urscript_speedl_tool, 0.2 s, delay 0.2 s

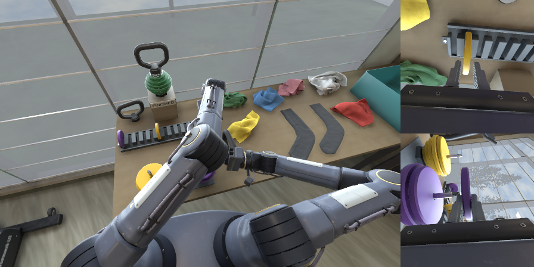R 33 584 319, -100 1 10, -1 -100 0, 14. L 35 621 582, -9 95 31, -97 -1 -25, 22. Base. Camera 756, 0 80 60, 100 0 0

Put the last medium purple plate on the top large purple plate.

speedl(in_tool([0.001, -0.004, 0.002, 0.00, 0.00, 0.00]), a=5) # right
rq_move(255) # right
speedl(in_tool([-0.001, 0.002, 0.019, 0.00, 0.00, 0.00]), a=5) # left
rq_move(204) # left
set_base([0.000, 0.000, 0.00])
